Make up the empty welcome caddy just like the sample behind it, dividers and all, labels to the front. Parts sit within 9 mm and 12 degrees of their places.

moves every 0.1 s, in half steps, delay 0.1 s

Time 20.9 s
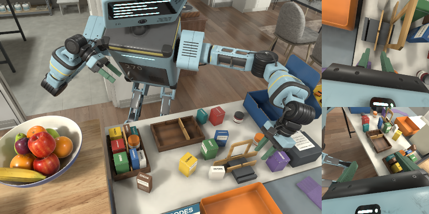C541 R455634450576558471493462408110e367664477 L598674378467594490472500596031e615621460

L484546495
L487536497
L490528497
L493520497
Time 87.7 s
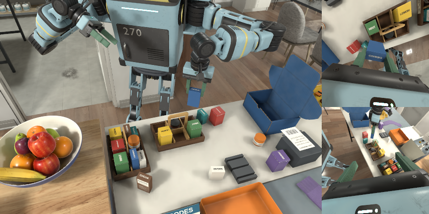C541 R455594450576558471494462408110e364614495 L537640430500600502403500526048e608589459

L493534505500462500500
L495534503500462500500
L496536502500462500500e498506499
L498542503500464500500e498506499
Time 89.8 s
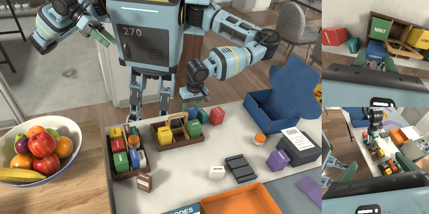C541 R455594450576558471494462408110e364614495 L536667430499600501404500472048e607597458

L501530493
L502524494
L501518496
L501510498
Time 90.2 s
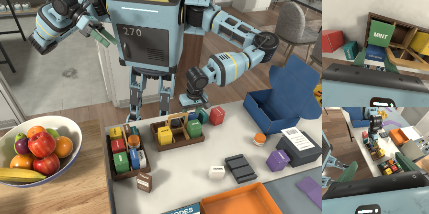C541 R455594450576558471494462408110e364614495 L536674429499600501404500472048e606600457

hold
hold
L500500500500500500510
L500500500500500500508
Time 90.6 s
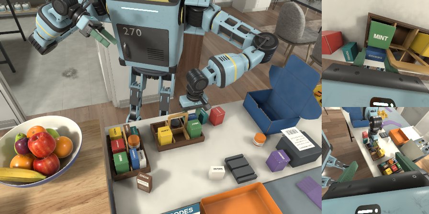C541 R455594450576558471494462408110e364614495 L536674429499600501404500472050e606600457

hold
L500500500
L500490500
L500470500
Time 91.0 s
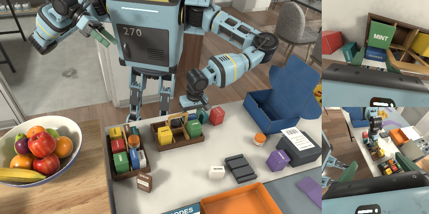C541 R455594450576558471494462408110e364614495 L536673429499600501404499472056e606599457

L500442500
L500416500e509466502
L501404496e507462501
L504402485e507466501
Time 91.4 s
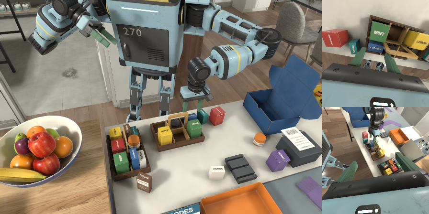C541 R455594450576558471494462408110e364614495 L537659428499600501404499472056e607595458

L513420462496504499503
L523450426491508498500
L529476403486510499506
L532494395481512498500
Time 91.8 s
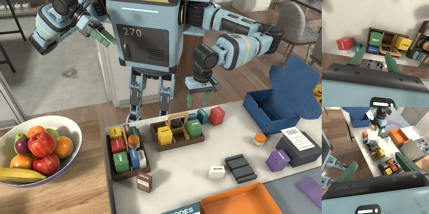C541 R455594450576558471494462408110e364614494 L541644414499600494403498477065e607589457

L534504394481512498507
L532510395484512498500
L531516397490512497506e477502477
L533524398495512496500e470502471
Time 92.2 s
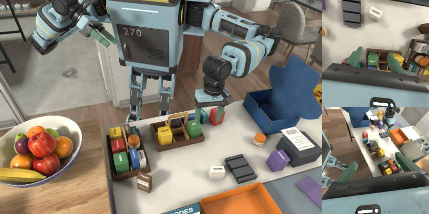C541 R455594450576558471494462408110e364614494 L548646391500599484401498487078e603590453

L531536404500512497500
L528548410504512498500
L526564423504512498500
L520578439502512497500
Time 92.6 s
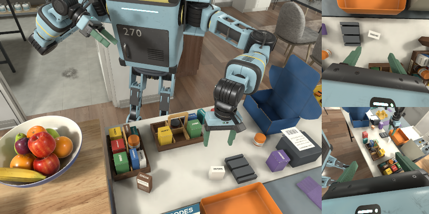C541 R455594450576558471494462408110e364614494 L554654373500599487400499495078e596592447

L514578460501510498503
L506566479
L502544494498502499500
L501520498
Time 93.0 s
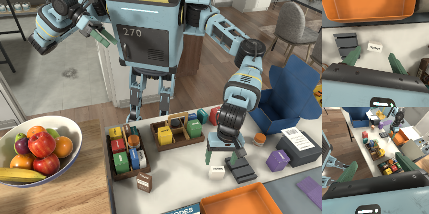C541 R455594450576558471494462408110e364614494 L556669366499599488400499500081e587599442

L500504500498500499500
hold
hold
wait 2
L502516501
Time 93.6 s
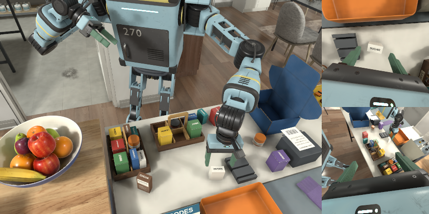C541 R455594450576558471494462408110e364614494 L556670366500599488400500501081e587600442

L502534501500498500500
L501544498
L501546496
L500538497
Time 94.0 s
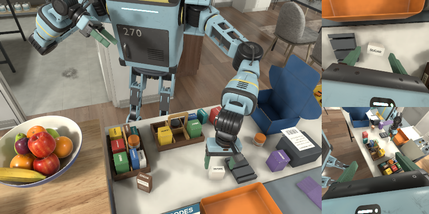C541 R455594450576558471494462408110e364614494 L556676366500599488400500500081e585603441

L500528497
L500514497
hold
hold
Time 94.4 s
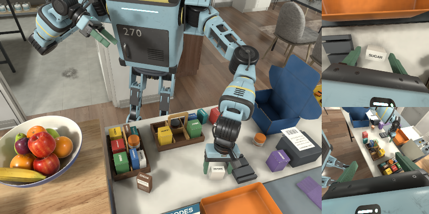C541 R455594450576558471494462408110e364614494 L556683365500599488400500500081e583606441

L500500500500498500460
L500500500500498500460
L500500500500500500460
L500500500500500500460
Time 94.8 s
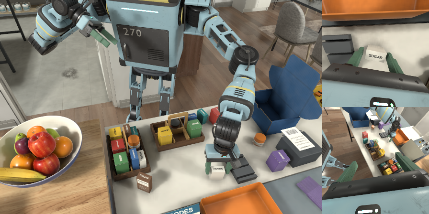C541 R455594450576558471494462408110e364614494 L556683365500599488400500499051e583606441

L500500500500500500490
L500500500500500500490
L500500500500500500490
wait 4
L500480500
L502456501
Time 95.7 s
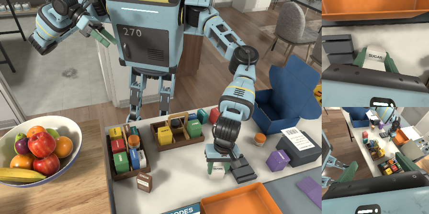C541 R455594450576558471494462408110e364614494 L556683365500599488400500499048e583606441

L499430504
L497412507500498500500
L496402515500494500500
L493402522500494500500
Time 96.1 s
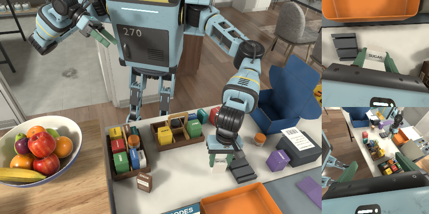C541 R455594450576558471494462408110e364614494 L556668366500599487400500498048e587599442

L489406532502494501500e529456515
L486410543502492501500
L482418555500492500500
L479430568503494500500
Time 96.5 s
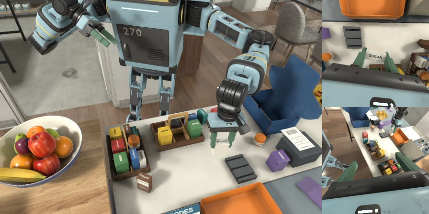C541 R455594450576558471494462408110e364614495 L554647373501599486400500493048e594590446

L476442578502494501500
L473456586502492501500
L470470592502492501500
L468482597503494500500
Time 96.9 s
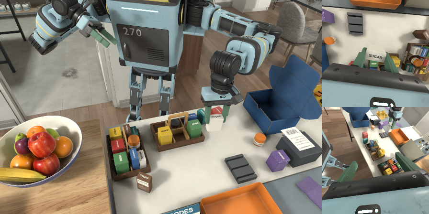C541 R455594450576558471494462408110e364614495 L548633392502599486401500487048e604586453

L469494600503494500500
L468504597500494500500
L469516596502492501500e515498517
L469526596502492501500e513500513
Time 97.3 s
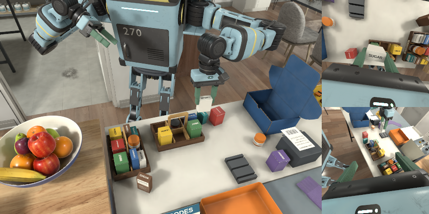C541 R455594450576558471494462408110e364614495 L542632411503599486401500483048e607586457

L472540590502494501500
L473556581503494500500
L478572567503494500500
L483584553500494500500
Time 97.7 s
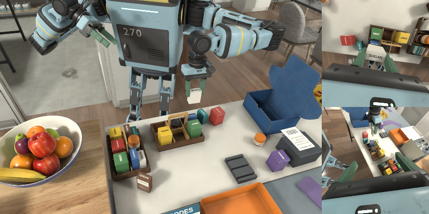C541 R455594450576558471494462408110e364614494 L536642432504599487403500477048e608589458

L488590537500494500500
L491590524500496500500
L496574512
L499550504e496514499
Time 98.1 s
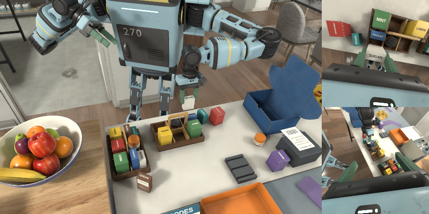C541 R455594450576558471494462408110e364614494 L533661440504599487404501473048e607597457

L500526500
hold
hold
L500498500500498500500
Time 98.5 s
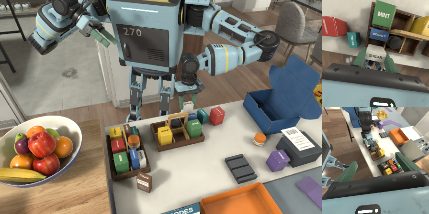C541 R455594450576558471494462408110e364614494 L533666440504599487404500473048e606598457

hold
hold
L502512488
L505524478502500501500
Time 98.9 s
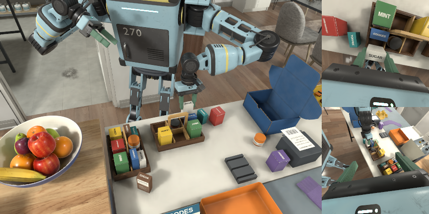C541 R455594450576558471494462408110e364614494 L533666439504599487404500472048e606598457

L506534479
L505540484
L503540493
L501532496
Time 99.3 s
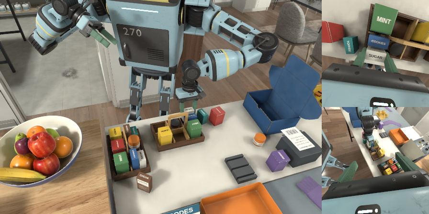C541 R455594450576558471494462408110e364614494 L534673435504599488404500472048e606600457

L501526498
L500520500
hold
L500502500
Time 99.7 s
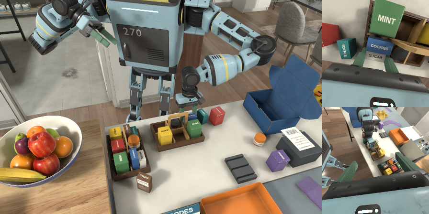C541 R455594450576558471494462408110e364614494 L535680435504599488404500472048e605603457

hold
hold
L500502500499500502510
L500502500499500502508
hold
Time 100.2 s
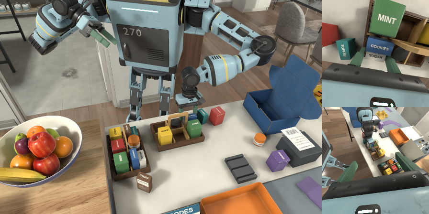C541 R455594450576558471494462408110e364614494 L535680435503599487404500472057e605603457

hold
L500488500
L500470500
L500446497
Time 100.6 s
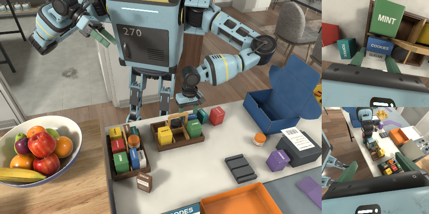C541 R455594450576558471494462408110e364614494 L535678435503599487404499472056e605602457

L503422493497500500500e512464504
L512408482492500501500e518456512
L523408468490500500500
L534422451490500500500
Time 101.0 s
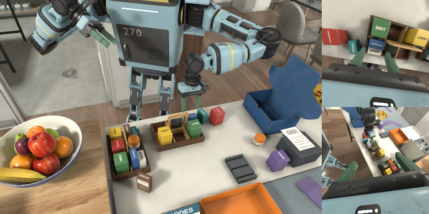C541 R455594450576558471494462408110e364614494 L537658431503598482404498473056e610593460

L545438434489500501500
L554456423487500500500
L556474420487500500500
L551486430490500500500
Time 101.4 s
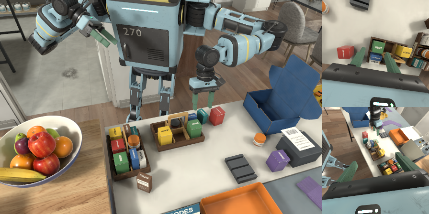C541 R455594450576558471494462408110e364614494 L547648417502597474404495473056e614590465

L538494446493500499500
L523498468
L510500488
L501500498499500502500
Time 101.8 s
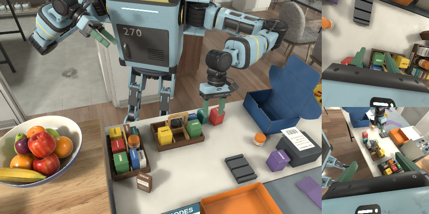C541 R455594450576558471494462408110e364614494 L554647407502595470404494473056e615589468

hold
L500500500
B501498499
B504494494
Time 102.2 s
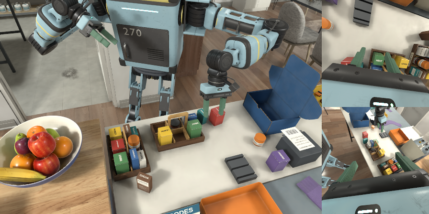C541 R455594450576558471494462408110e364614494 L554647407502595470404493473056e616589468

B509487487
B514480480
B518475475
B520471471
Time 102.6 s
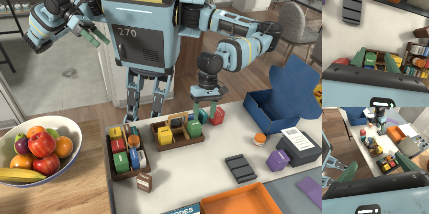C541 R444594449575558468490462408110e356614497 L541647401500595470403493478056e607589461

B522468468
B523466466
B523466466
B523467467
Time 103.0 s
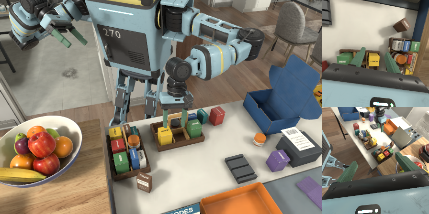C541 R415594448571558459479462410110e332614506 L506647390497595470401493489056e577589440

B521470469
B518474473
B515479478
B511484484
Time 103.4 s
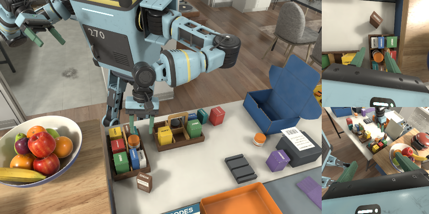C541 R396594449567558454472462412110e320614513 L482647384495595470400493497056e559589430

B506491491
hold
hold
hold
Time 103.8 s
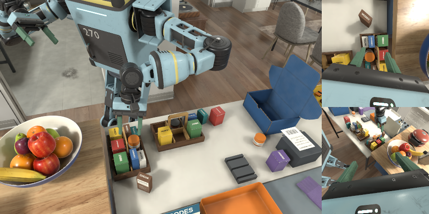C541 R391594450566558453470462412110e314614516 L475647383494595470400493499056e550589426

hold
hold
hold
hold
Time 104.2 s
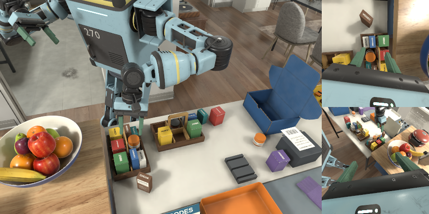C541 R391594450566558453470462412110e314614516 L475647383494595470400493499056e551589426

L507500485501502498500
L513500467504506498506
L519502454509514495500
L525504443512520492514
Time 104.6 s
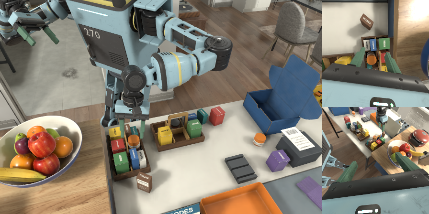C541 R391594450566558453470462412110e314614516 L478647377494597474400495504062e550589425

L528510436515524491500
L530514434517526491509
L528524436517528491500
L525532440516528492500
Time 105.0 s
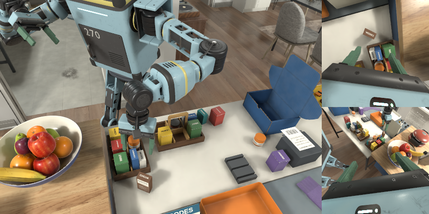C541 R391594450566558453470462412110e314614516 L483650364497599486402500521080e545590422

L522546453515526494500
L517552465515524494500
L512548479509516495500
L505538491504508498500
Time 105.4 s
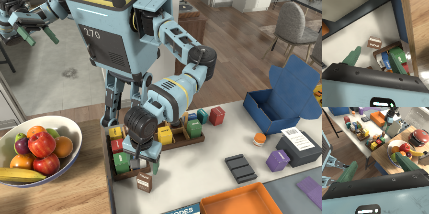C541 R391594450566558453470462412110e314614516 L487661354500600500408500540080e534594415

L502522497
hold
hold
hold
hold
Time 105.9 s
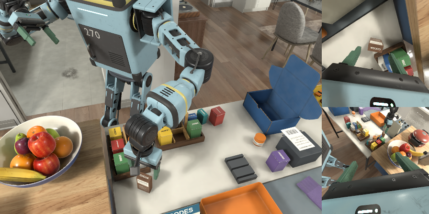C541 R391594450566558453470462412110e314614516 L488664354500600500409500541080e534595414

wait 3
L502516501
L502534501500498500500
L502546501
L500548500500498500500
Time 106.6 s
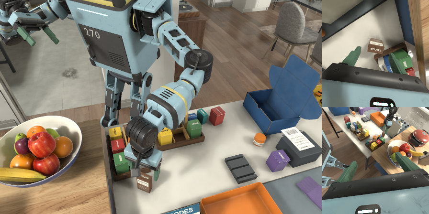C541 R391594450566558453470462412110e314614516 L488669354500600500408500540080e533598414

L500540500
L499528502
L499514502
L500506500e497494498
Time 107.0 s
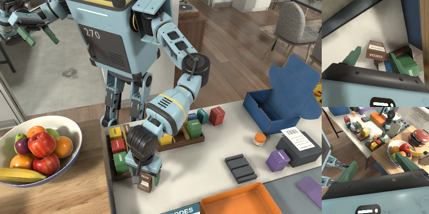C541 R391594450566558453470462412110e314614516 L488676354500600500408500539080e531600414

hold
L500498500500500500460
L500500500500500500460
L500500500500500500460
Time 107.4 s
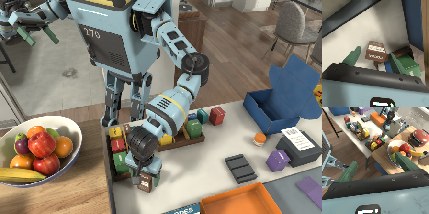C541 R391594450566558453470462412110e314614516 L488677354500600500408500539076e531599414

L500500500500500500460
L500500500500500500460
L500500500500500500490
L500500500500500500490
L500500500500500500490
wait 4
L500482500
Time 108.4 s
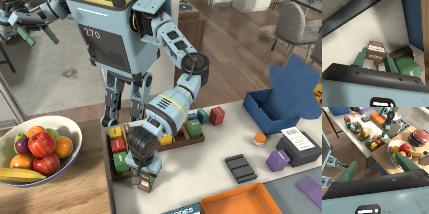C541 R391594450566558453470462412110e314614516 L488677354500600500408500539048e531599414

L500462500
L500436500
L500416500
L500406500
